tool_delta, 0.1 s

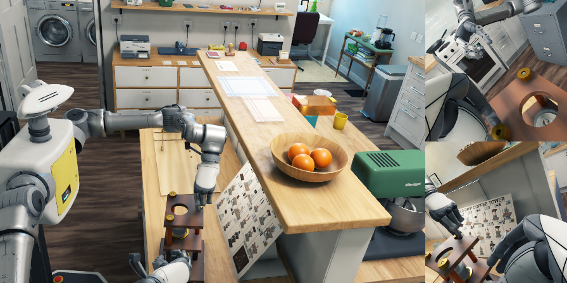R -57 798 720, -27 50 82, 95 0 31, 19, tips 16 33 134, 25 69 135, 6 68 135, -11 69 131. L 24 811 963, 0 100 0, 12 0 99, 9, tips 16 -33 134, 16 -68 135, 7 -49 68, -11 -47 60. Base. Camera 1888, 4 50 86, 100 -8 0

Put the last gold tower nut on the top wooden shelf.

R500500500500500500501t500500500i500500500m500500500r500500500 L501498500500501557491t500480494i503519494m500500500r500500500 B500500500
